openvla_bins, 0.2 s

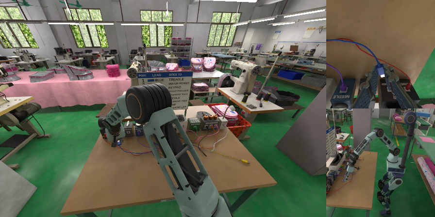R -306 237 752, -18 64 75, -88 24 -41, 17. Base. Head -6 32. Camera 721, 0 -85 -53

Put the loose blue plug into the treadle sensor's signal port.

133 115 156 128 169 154 0 128 128 128 128 128
